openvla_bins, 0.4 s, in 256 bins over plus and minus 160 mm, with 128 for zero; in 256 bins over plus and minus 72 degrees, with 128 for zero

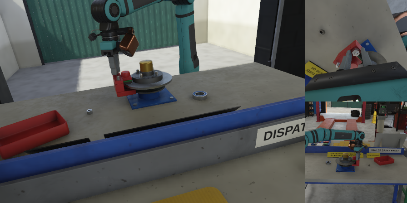R -149 -126 889, 9 90 42, 19 -43 88, 29. Camera 371, -8 -90 -42

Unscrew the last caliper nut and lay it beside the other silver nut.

128 128 128 135 201 162 67
